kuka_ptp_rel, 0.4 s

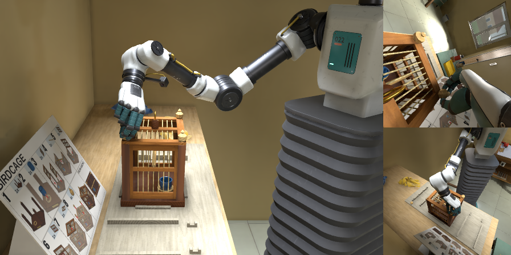R joints 40 21 82 54 -93 -80, 602 -290 248, 41 -6 -91, 17 99 1, 17, tips 15 31 124, 24 65 125, 6 61 125, -10 40 62, -21 39 56. Torso joints 446. Base. Camera 999 589 621, -55 -76 -34, -82 57 5

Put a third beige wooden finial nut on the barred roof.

PTP_REL {A1 -6.48, A2 -6.42, A3 10.50, A4 -23.14, A5 7.96, A6 26.29}
GRIP(1.4)
SET_thumb({thumb_x 0.5, thumb_y 4.1, thumb_z -1.9})
SET_index({index_x -0.2, index_y -0.9, index_z -0.8})
SET_middle({middle_x 0.3, middle_y -0.9, middle_z -1.1})
SET_ring({ring_x 0.2, ring_y -0.1, ring_z -2.8})
SET_little({little_x 0.8, little_y 1.4, little_z -2.1})
